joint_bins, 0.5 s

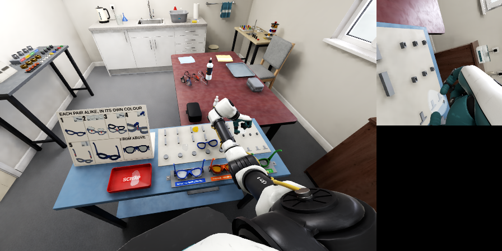R joints 29 20 62 -28 -99 56, 427 -520 96, -44 -10 -89, 19 -98 2, 20, tips 17 22 107, 17 70 108, 7 45 64, -10 42 58, -22 41 52. Torso joints 462. Base. Head -23 47. Camera 65 -36 714, 63 -26 -73, -39 -92 0

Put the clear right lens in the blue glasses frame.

127 128 130 127 126 128 14 128 128 128 128 128 128 128 128 128 128 128 128 128 128 128 128 128 131 128 128 128
